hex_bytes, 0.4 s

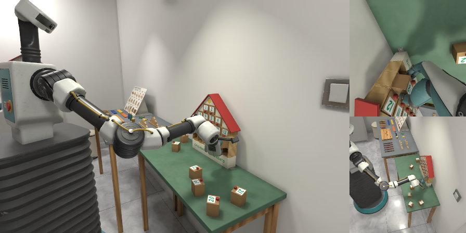R 221 368 905, 42 4 91, -4 100 -2, 36, tips 15 21 124, 23 73 125, 7 73 125, -10 42 56, -22 41 51. Base. Camera 506, 0 24 97, 100 2 0

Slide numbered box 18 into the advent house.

82881781884978A7A8C63800800800800800800800800800800800800800800800800800800
